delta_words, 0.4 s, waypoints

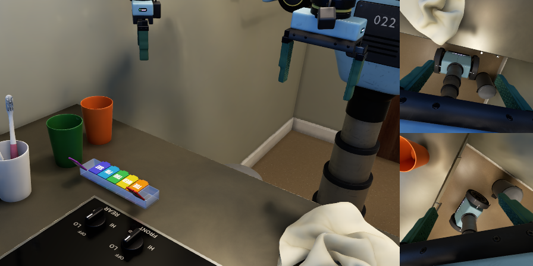R -126 318 999, 2 100 0, -17 0 99, 110. L 222 260 669, 0 100 0, -83 0 56, 110. Camera 1412, 3 49 87, 100 -6 0

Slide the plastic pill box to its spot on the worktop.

R right 16 down 29 near 12 cw 26 tipright 1 L right 0
